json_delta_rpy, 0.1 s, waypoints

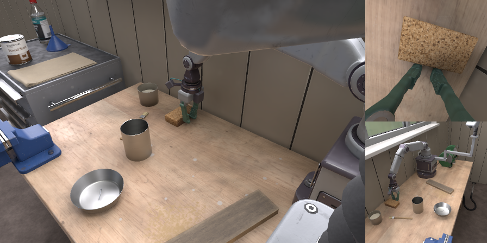R 539 -49 28, 8 0 -100, 0 -100 0, 18. Camera 16 519 558, 57 -58 -58, -73 -68 -3

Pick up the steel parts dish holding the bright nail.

{"arm": {"position": {"x": -26.4, "y": 28.5, "z": 19.0}}}
